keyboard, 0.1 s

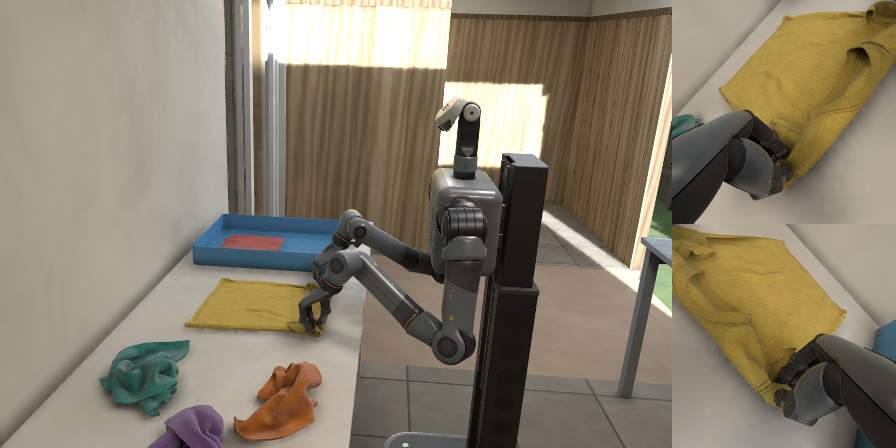R -2 778 1805, 14 99 3, -98 14 -17, 0, tips 18 45 120, 25 61 125, 6 60 125, -13 54 121. L -27 779 1500, 13 99 -5, 93 -14 -34, 0, tips 16 -46 120, 25 -60 125, 6 -59 125, -13 -52 121. Base. Camera 1605, 1 30 95, 100 -3 0

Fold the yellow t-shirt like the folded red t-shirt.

R> d2 thumb -2 -10 5 index 1 6 2 middle 0 3 1 ring 0 3 0 L> d1 thumb -2 13 5 index 1 -8 3 middle 0 -4 1 ring -1 -3 0
